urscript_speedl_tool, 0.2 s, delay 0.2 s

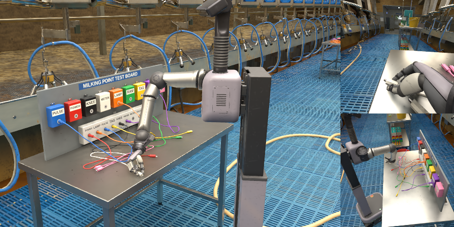R -143 719 1398, 40 71 -58, -82 -1 -57, 5, tips 14 25 105, 13 50 106, 5 36 63, -8 34 55. Base. Camera 1530, 0 30 95, 100 0 0

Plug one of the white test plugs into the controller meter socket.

speedl(in_tool([0.019, -0.003, -0.018, 0.00, 0.00, 0.00]), a=5)
rq_move(255)
set_thumb([0.012, 0.085, -0.039])
set_index([0.017, -0.081, -0.044])
set_middle([0.000, 0.000, -0.012])
set_ring([0.000, 0.000, -0.012])
set_base([0.000, 0.000, 0.00])
